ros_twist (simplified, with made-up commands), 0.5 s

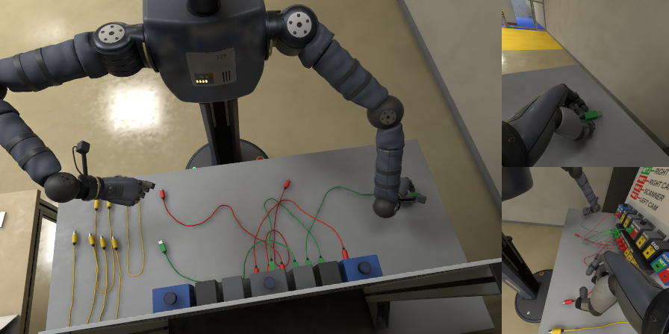R 322 -255 227, -43 16 -89, 35 94 0, 14, tips 17 27 106, 17 68 108, 6 44 74, -10 41 66, -21 39 60. L 418 656 13, 20 70 -68, 96 -27 0, 13, tips 16 -27 124, 15 -67 125, 6 -44 74, -10 -40 66, -22 -39 60. Base. Camera 709 10 1108, -40 7 -91, 15 99 1

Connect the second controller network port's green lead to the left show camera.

right_twist: {linear: {x: 0.000, y: 0.000, z: 0.000}, angular: {x: 0.00, y: 0.00, z: 0.00}}
right_gripper: {position: 0.015}
right_thumb: {thumb_x: 0.000, thumb_y: 0.000, thumb_z: 0.000}
right_index: {index_x: 0.000, index_y: 0.000, index_z: 0.000}
right_middle: {middle_x: 0.000, middle_y: 0.000, middle_z: 0.000}
right_ring: {ring_x: 0.000, ring_y: 0.000, ring_z: 0.000}
right_little: {little_x: 0.000, little_y: 0.000, little_z: 0.000}
left_twist: {linear: {x: -0.001, y: -0.001, z: -0.001}, angular: {x: 0.00, y: 0.00, z: 0.00}}
left_gripper: {position: 0.007}
left_thumb: {thumb_x: 0.001, thumb_y: -0.011, thumb_z: 0.000}
left_index: {index_x: 0.001, index_y: 0.008, index_z: 0.002}
left_middle: {middle_x: 0.000, middle_y: 0.000, middle_z: 0.000}
left_ring: {ring_x: 0.000, ring_y: 0.000, ring_z: 0.000}
left_little: {little_x: 0.000, little_y: 0.000, little_z: 0.000}
cmd_vel: {linear: {x: 0.000, y: 0.000}, angular: {z: 0.000}}
